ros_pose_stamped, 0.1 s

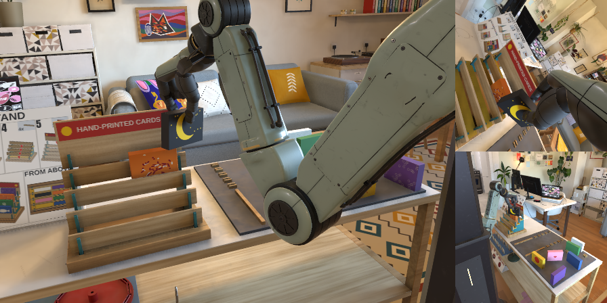R 223 -531 277, -17 -27 -95, 44 -88 17, 8, tips 20 38 148, 21 75 149, 8 54 76, -13 51 67. Base. Camera 460 200 469, -40 -85 -35, -90 44 -4
pose: {position: {x: 0.2227, y: -0.5311, z: 0.2770}, orientation: {x: 0.963, y: 0.216, z: -0.113, w: 0.115}}
gripper: {position: 0.0078}
thumb: {thumb_x: 0.0196, thumb_y: 0.0377, thumb_z: 0.1482}
index: {index_x: 0.0212, index_y: 0.0751, index_z: 0.1493}
middle: {middle_x: 0.0084, middle_y: 0.0540, middle_z: 0.0761}
ring: {ring_x: -0.0133, ring_y: 0.0508, ring_z: 0.0674}
base: {forward: 0.0000, left: 0.0000, turn_left: 0.000}

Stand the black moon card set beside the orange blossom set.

pose: {position: {x: 0.2718, y: -0.5489, z: 0.2860}, orientation: {x: 0.977, y: 0.139, z: -0.126, w: 0.097}}
gripper: {position: 0.0000}
thumb: {thumb_x: 0.0216, thumb_y: 0.0556, thumb_z: 0.1427}
index: {index_x: 0.0239, index_y: 0.0598, index_z: 0.1441}
middle: {middle_x: 0.0083, middle_y: 0.0542, middle_z: 0.0762}
ring: {ring_x: -0.0133, ring_y: 0.0509, ring_z: 0.0673}
base: {forward: -0.0002, left: 0.0000, turn_left: 0.001}
